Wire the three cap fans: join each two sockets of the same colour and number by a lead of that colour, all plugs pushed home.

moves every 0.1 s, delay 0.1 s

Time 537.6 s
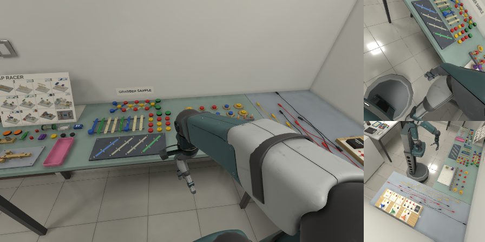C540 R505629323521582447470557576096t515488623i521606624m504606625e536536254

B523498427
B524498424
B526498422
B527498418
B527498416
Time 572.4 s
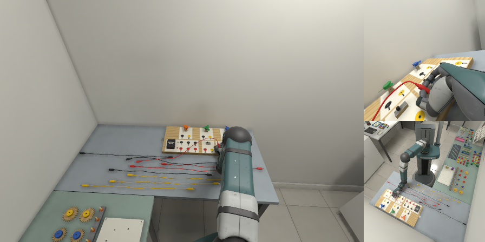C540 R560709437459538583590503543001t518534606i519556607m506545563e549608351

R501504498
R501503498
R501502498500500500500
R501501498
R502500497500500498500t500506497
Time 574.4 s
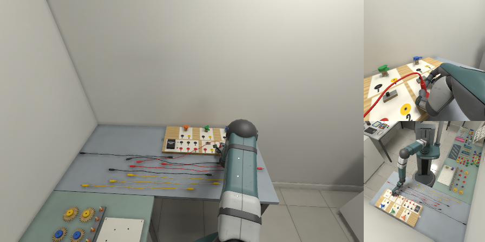C540 R562710432463568563584494554001t520535606i519556607m506545563e550597349

hold
R500502499
R500502498
hold
R500502498
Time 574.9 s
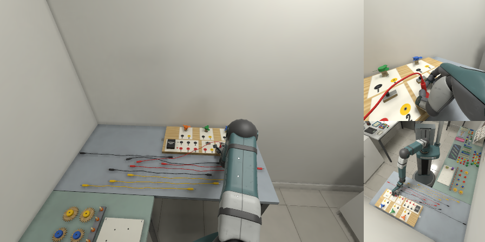C540 R562710432463568563584494554001t519535606i519556608m506545563e550597348

hold
hold
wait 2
R500504499500500500500
R499505499
R499505499
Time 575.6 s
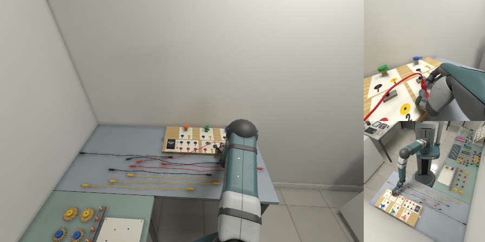C540 R562711432464568563584494554001t519535606i519556608m506545563e551598349

R499505499
hold
hold
hold
hold
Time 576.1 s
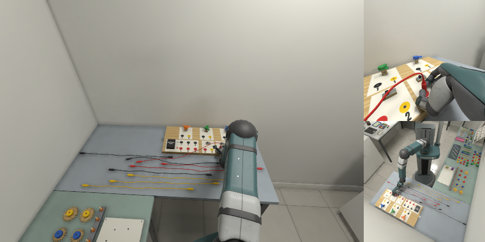C540 R562711432464568563584494555001t519535606i519556608m506545563e550598349

R500501500t499513493i503487491
Rt501521487i505480485m500500501
Rt502525483i506476480
Rt502526482
R500502499t502526482i506475479
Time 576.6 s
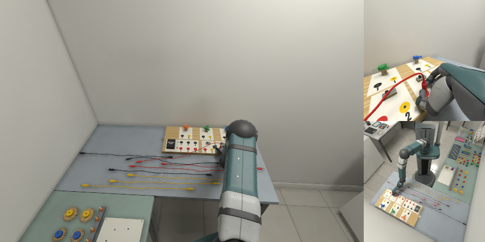C540 R562711432464568563584494555000t519535606i519556608m506545563e550598349

R499503499m500500499
hold
hold
R499501499t500514492i503485491
R499500499t500499500i500499500m500500501
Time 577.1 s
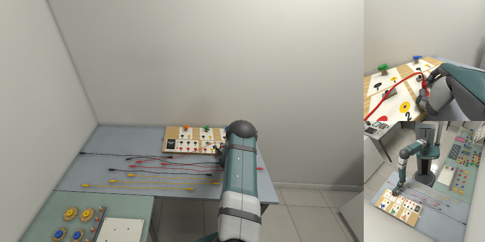C540 R562711432464568563584494555000t520536606i519556608m506545563e550598349

Rt500497500i500502500
R500500499500500500500t500495501i500504500
R500499500497498498500t499493500i499509499m500499503
R500497501493496495500t499493500i499509499m500499506
R500494501488492491500t498498500i499505500m500499507
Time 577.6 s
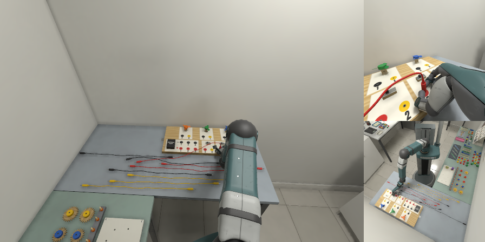C540 R562711431464571560583494556009t519529607i518563608m506544565e550596348

R501492501484488487500m500500506
R501491502482484484500i500499500m500500505
R501492501482481482500
R500493501483478481500
R500495501486477481500m500500501
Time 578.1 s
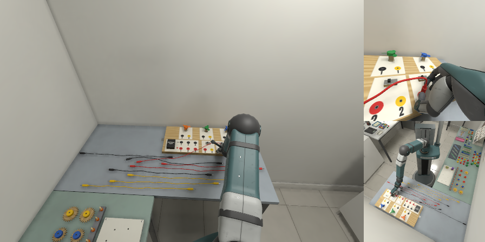C540 R563708431474592529563493577011t518528607i518566608m506543573e549588346

R500497502488476481500
R500499501490475480500
R499499501493474480500
R499500501495475480500
R499500501497477481500
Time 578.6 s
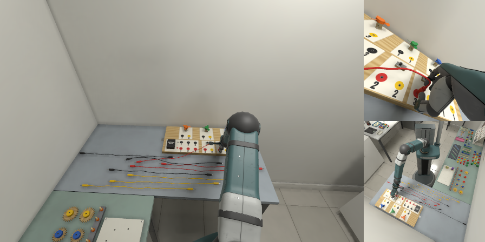C540 R564708430503600506521494598011t517529607i518566608m506543574e548587346

R499501501499479483500
R499500500500485487500
R499501499500490491500
R499500500
R500500500500498499500
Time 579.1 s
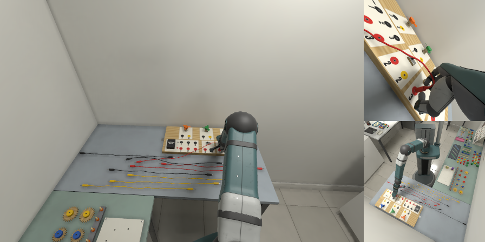C540 R564708431525597508491494599011t517529607i518566608m506543574e547588346

hold
R500500500
Rt500505500i500495500
R499500500
R498501500i500495500
Ri501495500
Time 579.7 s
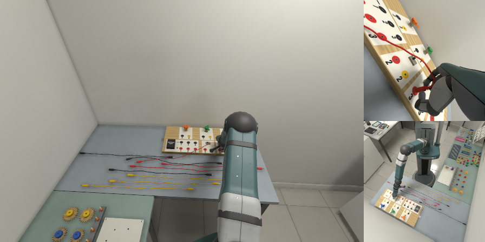C540 R564708431525596508490494599005t517532607i518562608m506543574e546588346

Ri500495500
Rt500502500i500495500
Rt500499499i500498499
Rt501504497i501495497m500500498
Rt501508495i502491495m500500497
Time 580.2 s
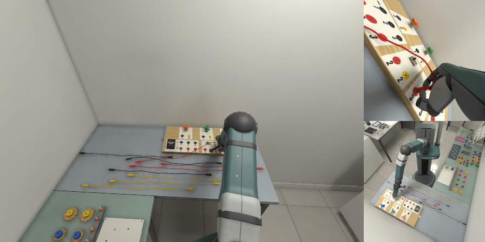C540 R564708431525597508490494599002t517533607i518557608m507543574e546588346

Rt501510495i502490495m500500497
Rm500500497
Rt501510496m500500497
R501499500t501510495m500500497
R502500501i502490494m500500497
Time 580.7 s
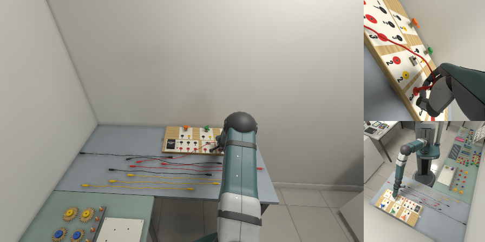C540 R564708431525597508490494599000t518535606i519556608m507543569e546588346

R502500501t501511495i502489494m500500497
R501500500501500500500m500500497
Rm500500497
R501500500500500500500
hold
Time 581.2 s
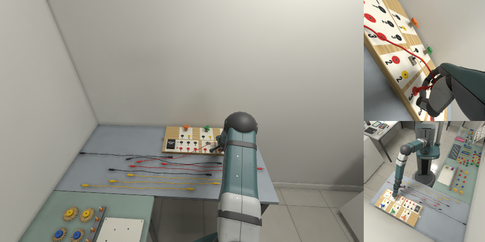C540 R564708431525596509490494599000t518535606i520556608m507544564e547588346

Rm500501498
R500500500t501514493i501486492m500501499
R500501500t503522486i503479485m500501500
R500502500t504527481i505475480
R500503500i505475479
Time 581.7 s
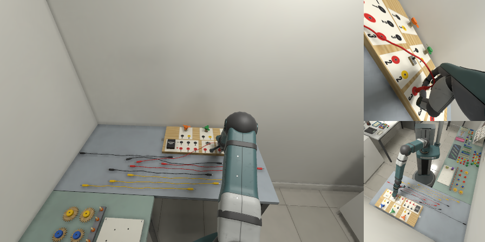C540 R564708431525596508490494599000t517535606i519556608m507545564e547588346

R500505500t504527480m500500499
R501508500
R501511500
R501513500
R501515500
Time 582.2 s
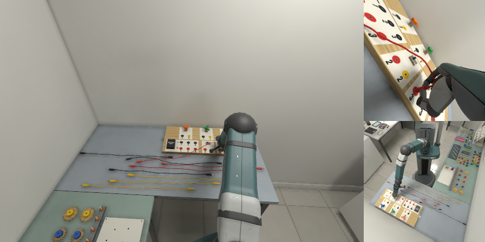C540 R564709432525596509490493599000t516535606i519556608m507545563e547589347

R500515499
R497512496t507521485i505478483
R496505496
Rt508522485
Rt508523483i506477481
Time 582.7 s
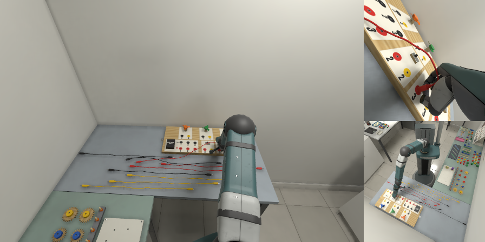C540 R564712432525596509491493599000t514542604i520551606m507545563e546592348

hold
hold
R498503495t508515489i504484487m500500502
R498501495t506501497i501500496m500499507
Rt504488501i498512500
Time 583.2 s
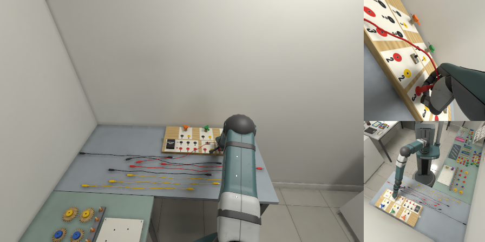C540 R564712432525597509491493599000t512543605i519551607m507544565e546591347

R499501495t504486502i498513501m500499509
Rt505485504
R500500497t507490502i499505501
R502501500t504496500m499500502
R503501501t501501499
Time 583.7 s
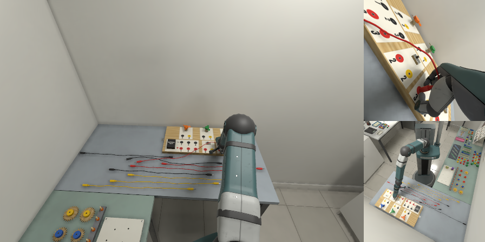C540 R564712431525597508490494599012t518527607i518564608m506543573e547591347

R503501502m500501502
R503500502m500501501
R502500502t499501500
Rm500500499
hold
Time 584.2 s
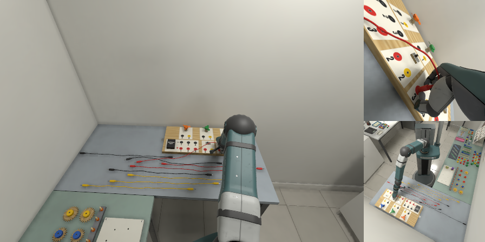C540 R565712432525596508490494599010t517529606i518564608m506544574e547592347

R499500500t500501500
R499499499t500505500i501495500
R496493497t500504500
R494488496500499500500t500499500i500495500
R496490497i500495500
Ri500495500
